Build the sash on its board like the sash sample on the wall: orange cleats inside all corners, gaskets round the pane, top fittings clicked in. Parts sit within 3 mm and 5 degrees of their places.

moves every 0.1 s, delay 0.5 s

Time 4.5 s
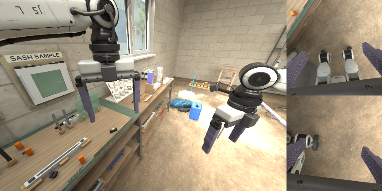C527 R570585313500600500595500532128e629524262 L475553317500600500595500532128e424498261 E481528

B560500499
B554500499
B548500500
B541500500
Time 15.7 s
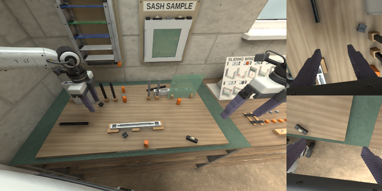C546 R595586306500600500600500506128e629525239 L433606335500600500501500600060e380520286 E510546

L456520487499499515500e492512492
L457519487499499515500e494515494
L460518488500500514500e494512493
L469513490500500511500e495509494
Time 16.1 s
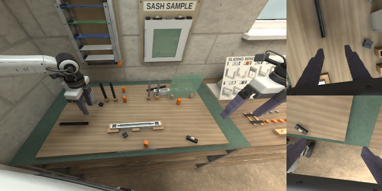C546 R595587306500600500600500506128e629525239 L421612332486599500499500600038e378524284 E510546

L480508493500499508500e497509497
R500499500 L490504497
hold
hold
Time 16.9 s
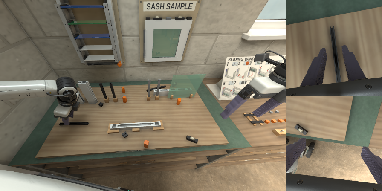C546 R595587306500600500600500506128e629525239 L394624324456590499497500600036e373534278 E510546

L501514500
L500508500
hold
L500500500
L500499500500500500464
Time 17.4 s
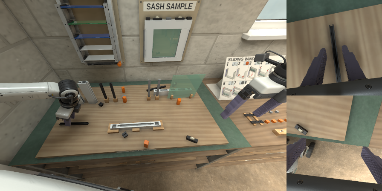C546 R595587306500600500600500506128e629525239 L395628324456590499498500600036e374535280 E510546

hold
L500500500
hold
hold
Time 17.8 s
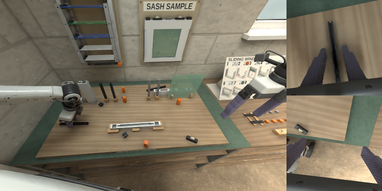C546 R595587306500600500600500506128e629525239 L395632324456590499498500600036e375536281 E510546

hold
hold
hold
hold
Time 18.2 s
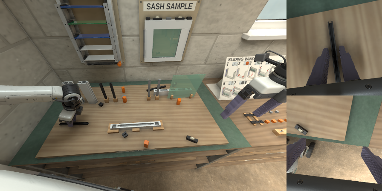C546 R595587306500600500600500506128e629525239 L395632324456590499498500600013e374536281 E510546

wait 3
L502490500
L507480500
L524478499
L542482498
L553486497500499500500e529492533
L557488497
L558490497500499500500
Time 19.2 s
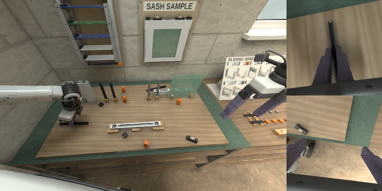C546 R595587306500600500600500506128e629525239 L395631324456590499498500600010e374536280 E510546

L558492496499499500500
L559494497
L559497497500499500500
L559500497e550502523
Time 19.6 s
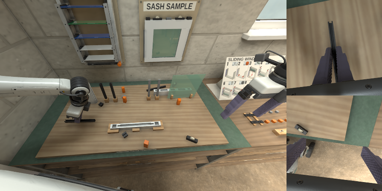C546 R595587306500600500600500506128e629525239 L411623323456590499498500600010e381533289 E510546

L559500497500499499500e553503519
R500500500 L559500498e551503514
L558501497500499499500e552506510
L556502497
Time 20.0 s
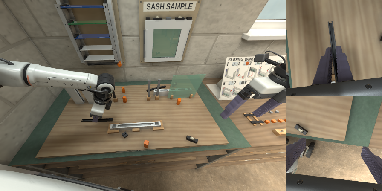C546 R595587306500600500600500506128e629525239 L437619322456590498496500600010e399532303 E510546

L552504497
L534509498
L516512500
L504508501
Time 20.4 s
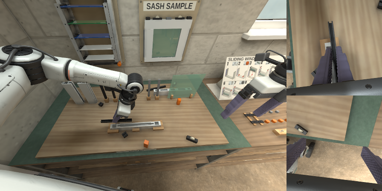C546 R595586306500600500600500506128e629525239 L464618320456590498495500600010e423533312 E510546

hold
hold
L500500500
L500501500
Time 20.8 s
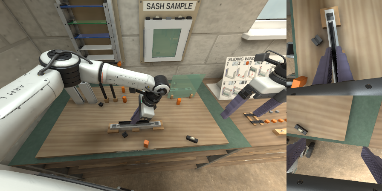C546 R595586306500600500600500506128e629525239 L485620319455589497494500600010e443538313 E510546

L500503500500499500500
L499504500
L499505500
L500505500
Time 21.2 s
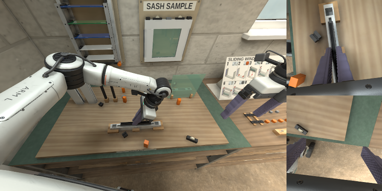C546 R595586306500600500600500506128e629525239 L486622319456590497494500600010e444539313 E510546

L500504500
L500504500
L500504500
L500504500500500500510
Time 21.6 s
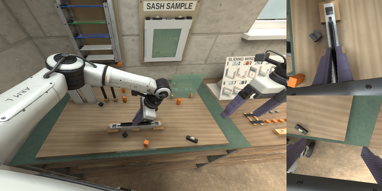C546 R595586306500600500600500506128e629525239 L486624319456590497493500600010e444539313 E510546

hold
L500501500
hold
hold
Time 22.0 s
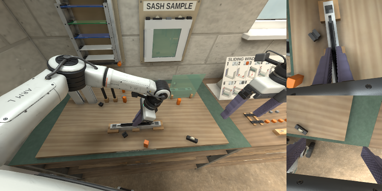C546 R595586306500600500600500506128e629525239 L486626319456590497493500600010e445540313 E510546

hold
hold
hold
L504493493499503497500
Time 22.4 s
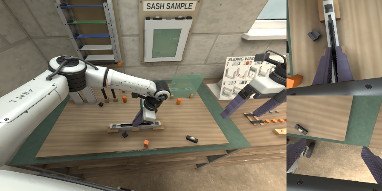C546 R595586306500600500600500506128e629525239 L486627319456590497493500600018e445541313 E510546

L509486484498507492522
L517485474497512486500
L523487465496516481500
L525487460497518479500
L524487461498518480500
L519490470498514484500
